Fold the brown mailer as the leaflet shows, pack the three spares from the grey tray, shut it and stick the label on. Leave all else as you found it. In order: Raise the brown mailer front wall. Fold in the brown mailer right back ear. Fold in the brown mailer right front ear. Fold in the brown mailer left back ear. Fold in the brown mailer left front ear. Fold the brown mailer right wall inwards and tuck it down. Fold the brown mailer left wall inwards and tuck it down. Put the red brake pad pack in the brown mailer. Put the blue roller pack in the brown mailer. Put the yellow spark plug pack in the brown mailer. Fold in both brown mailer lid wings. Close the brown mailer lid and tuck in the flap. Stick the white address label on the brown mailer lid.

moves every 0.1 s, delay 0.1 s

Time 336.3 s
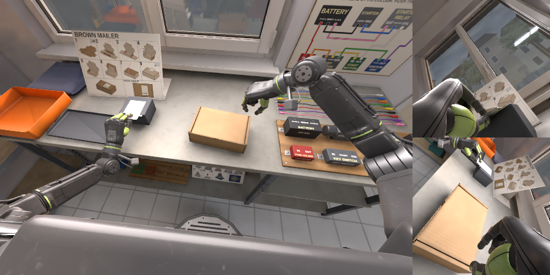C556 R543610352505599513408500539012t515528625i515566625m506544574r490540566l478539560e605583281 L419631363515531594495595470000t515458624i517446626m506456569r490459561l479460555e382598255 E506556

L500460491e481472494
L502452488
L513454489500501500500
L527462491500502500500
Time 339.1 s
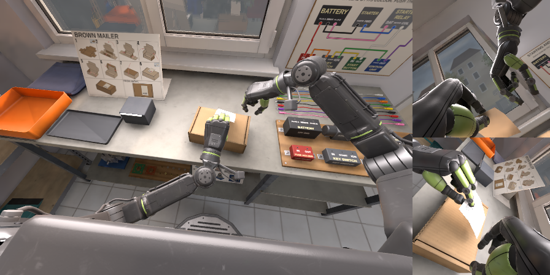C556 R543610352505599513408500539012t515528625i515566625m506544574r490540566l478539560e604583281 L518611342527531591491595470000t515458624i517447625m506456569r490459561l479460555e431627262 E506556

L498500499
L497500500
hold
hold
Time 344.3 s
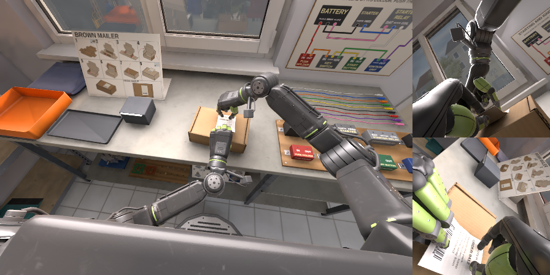C556 R521627362504599514407499538011t515528625i515564625m506543574r490540566l478539560e587590290 L520626340517547586491588454000t516458624i516446626m506456568r490459561l479460555e439629257 E506556

Ri499504501 Lt501497499i501504499
Ri499504501 Lt500499500i500501500
Ri499504501 Lt500501500i500499500
Ri499504501 Lt500503500i499496500
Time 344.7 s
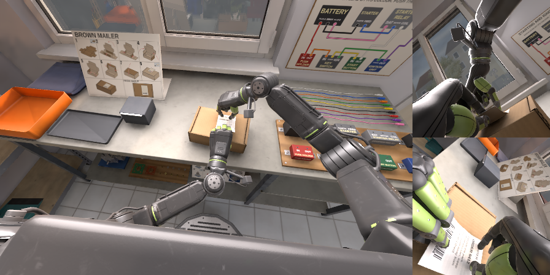C556 R522627362504599514408499538012t515528625i515565625m506544574r490540566l478539560e587590290 L520626340517547587491588454000t516458624i516446626m506456568r490459561l479460555e439629257 E506556

Ri499504501 Lt500505500i499494500
Lt500509500i499494500m500500502r500500502l500500502
R502506499 Lt500509500m500501503
Lm500500505
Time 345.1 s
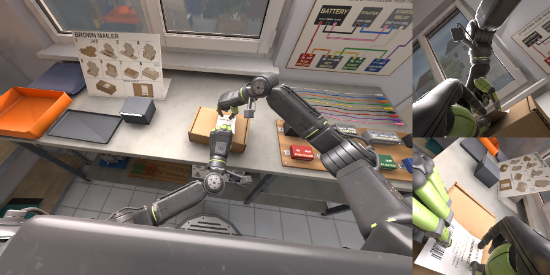C556 R522627362504599514408498538012t515528625i515566625m506544574r490540566l478539560e587590290 L520626340517547586491588454000t515463625i516441626m506456569r490459561l479460555e439629257 E506556

Lt500504499m500500503r500500502l500500502
Lm500500502
Ri500503501 Lm500500501r500500502
Lt499500500m500500501r500500502l500501501
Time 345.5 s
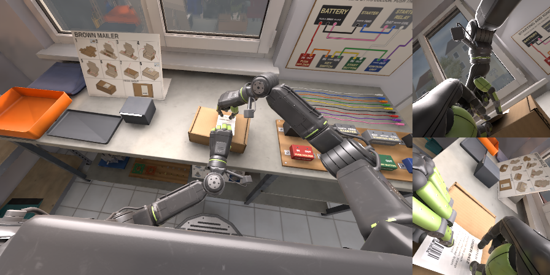C556 R522627362504599514408498538012t515528625i515566625m506544574r490540566l478539560e587590290 L520626341517547587491588454007t515470624i515439626m506457573r490459564l478460558e439629257 E506556

Lt499499501
hold
Lt500498501
R501506499499500498500 L499499500t500502500i500496500
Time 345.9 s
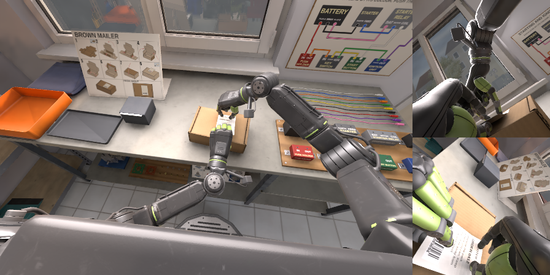C556 R522627362504599514408498538012t515528625i515567626m506544574r490540566l478539560e587590290 L520626340517547586491588454007t515469624i515439626m506457574r490459566l478461559e439629257 E506556

L499497500t500503500
L499495499t500505499i500495499
L498495497t500506499i500496500
L498496493t499506499i499495500
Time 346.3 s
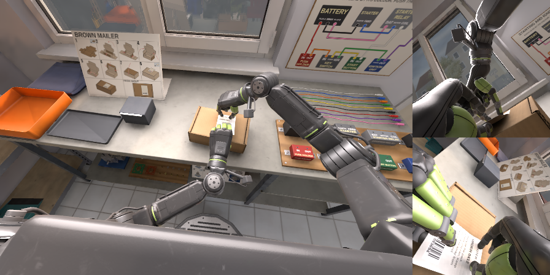C556 R522627362504599514407499538012t515528625i515566626m506544574r490540566l478539560e586590290 L520625340517547587491588454011t515472625i516436625m506457574r490459566l478461559e439629257 E506556

Ri499503501 L497496489t499506499
L497496486500500500500t499507499i500495500
L496497485t500503500i500496500
L496497486t500500501
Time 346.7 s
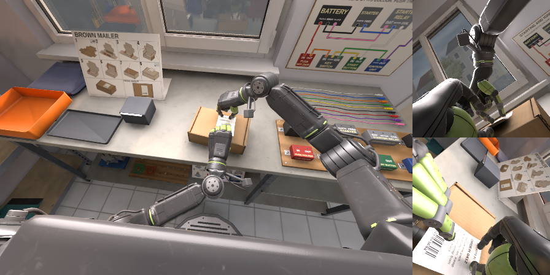C556 R522627362504599514407499538012t515528625i515565626m506543574r490540566l478539560e587590290 L519623337517547587491588454021t515479624i515431625m506457574r490459566l478461559e438630254 E506556

L495498484
Ri499504500 L492498485t501505501i500493500e488499492
L480500493496504502500t500509500i500489500e474496497
L468502505491508503500t500509500i500491500e459492501
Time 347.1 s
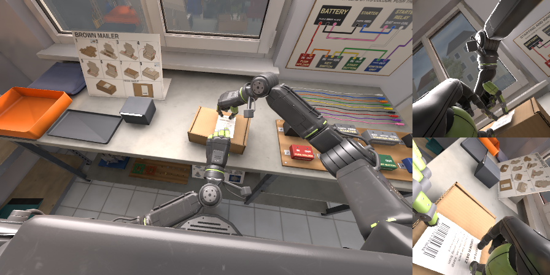C556 R522627362504599514407499538012t515528625i515566626m506543574r490540566l478539560e586590290 L516623330517547587491588454024t515481625i515426626m506457574r490459566l478461559e434630250 E506556

L460507516489510503500e450485509
L459513523488511503500e446478518
L460517525488511504500e448474522
Re502498500 L464520522489510503500
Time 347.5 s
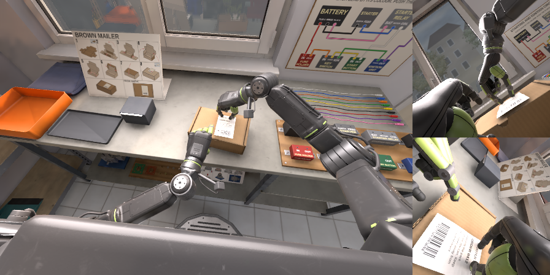C556 R522627362504599514407499538012t515528625i515566625m506543574r490540566l478539560e587590290 L501627336526561575479579443037t515489625i515418626m506457574r490459566l478461559e413623254 E506556

L478522513493505502500
L492522505
L501515500499500500500
Ri500504502
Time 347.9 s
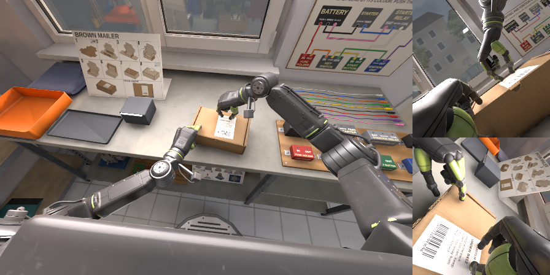C556 R522627362505599514407499538012t515528625i515566625m506543574r490540566l478539560e587589290 L491637342530569566471572437037t515489625i515417626m506457574r490459566l478461559e403617258 E506556

L501503500
hold
Li500504500
R503504499499501499500 L501502500i501504500
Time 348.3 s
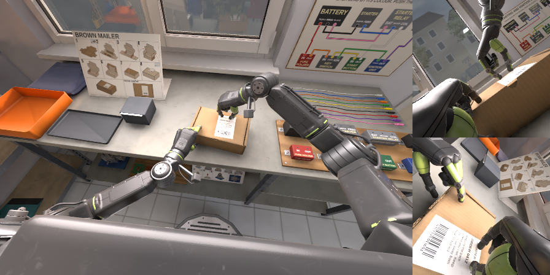C556 R522627362505599514407499538012t515528624i515566626m506543574r490540566l478539560e587589291 L491638342530569566471572437039t515489625i515415625m506457574r490459566l478461559e403617258 E506556

R503503499499502499500i499504500 Li501505500
R503502502
Li501505500
R501502494500501499500 Li501506501
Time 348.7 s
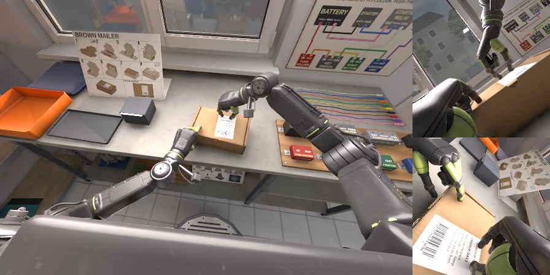C556 R522627362505599513408499539013t515528625i515567626m506543574r490540566l478539560e587589290 L491638342530569566471572437039t515490625i515415625m506457574r490459566l478461559e403617258 E506556

R498502483
R496502476i500501500
R496502475i500499500 Li501506500
R495502475
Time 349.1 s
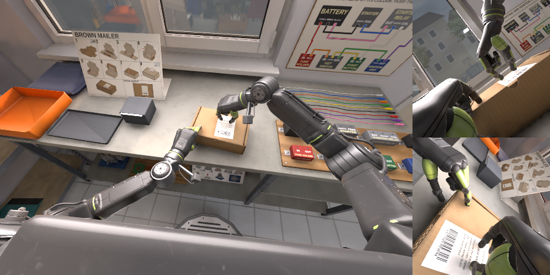C556 R521627355506599514408500540013t515528625i514569626m506543574r490540566l478539560e590591288 L491637342530569566472572437039t515490625i515416626m506457574r490459566l478461559e403617257 E506556

R495501475i500498500 Li501507500
R496501475i500498500 Li501507500
R496501476
R495501476i500498500
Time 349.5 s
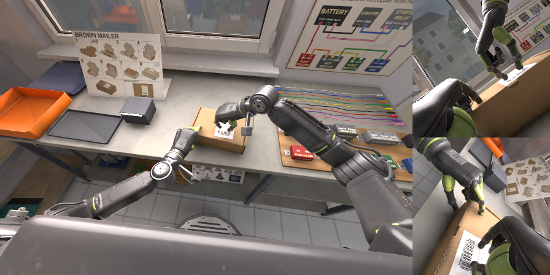C556 R519627345506599514408500540013t515528625i515567626m506543574r490540566l478539560e594593284 L491637342530569566472572437038t515490625i515416625m506457574r490459566l478461559e403617257 E506556

R495498477t500494500i500504500 L500502499t500507500i501500500
R500486485t500482500i501518499 L495494494499502501500t500518500i501485501
R506473493499502500500t500472500i500530499 L489484491499504501500t500522498i501479498
R520470492499506502500t500467499i500533498 L481474497499507501500i500481497
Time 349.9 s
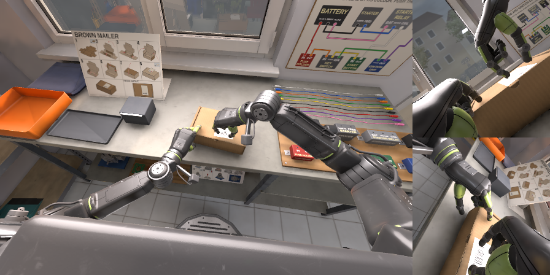C556 R518624337506599513409500541028t515517625i515577626m506543574r490540566l478539560e596594281 L489636340531570565470572437055t515502625i516406627m506457574r490459566l478461559e400616257 E506556

R536473487498510504500t500476498i500522498 L474468506498511501500i500492497
R544478483498513505500t500487498 L472467511498512502500i499496499
R546480483498514505500 L471467514498512502500
R546481483497513505500 L471467515497513501500e468441516
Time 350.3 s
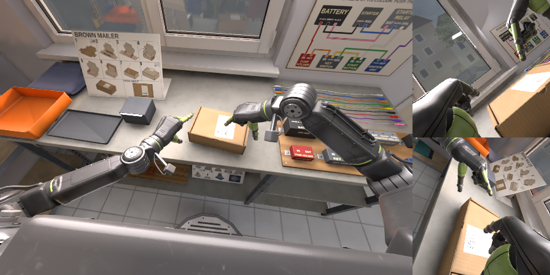C556 R533613331502599510417496555071t515489623i515605624m506543574r490540566l478539560e608589273 L478623343539572557458569441071t515512623i515396624m506457574r490459566l478461559e385599263 E506556

R546481483497513505500 L472470514497512501500e475444513
R546481483498513505500 L481481508499507501500i500499500e487466505
R543482483498512505500 Le496489501
R526489489499508503500
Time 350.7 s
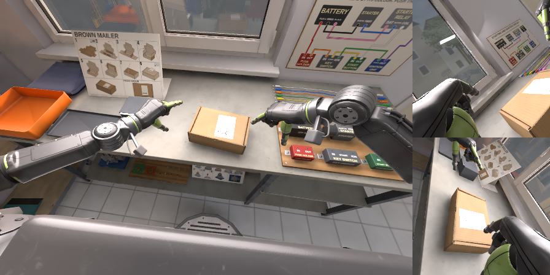C556 R553605323496600507429492570071t515488623i515605624m506543574r490540566l478539560e622581255 L469613348546574549450567446072t515513623i515394624m506457574r490459566l478461559e374578268 E506556

hold
R500499501
hold
L500499500
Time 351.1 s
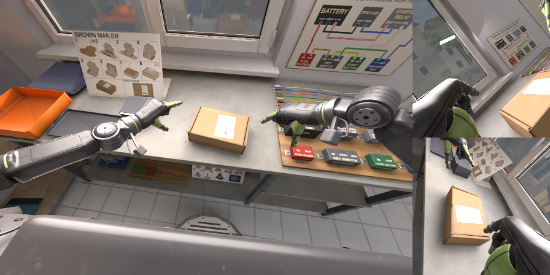C556 R557603322494600507433491574071t515488623i515605624m506543574r490540566l478539560e626576248 L469613348546574549450567446072t515513623i515395624m506457574r490459566l478461559e374577269 E506556

hold
hold
hold
hold
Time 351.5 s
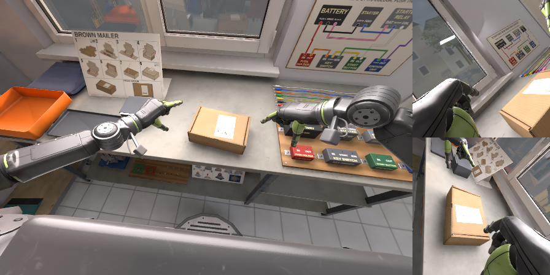C556 R557603322494600507433491574071t515488623i515605624m506543574r490540566l478539560e626576249 L469613348545574549450567446072t515513623i515395624m506457574r490459566l478461559e374577269 E506556

hold
hold
hold
hold
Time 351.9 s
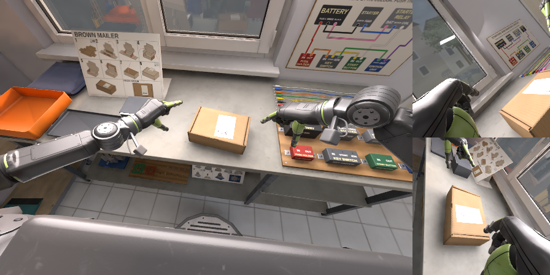C556 R557603322495600507433491574071t515488623i515605624m506543574r490540566l478539560e626576249 L469613348545574549450567446072t515513623i515395624m506457574r490459566l478461559e374577269 E506556

hold
hold
hold
hold
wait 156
done
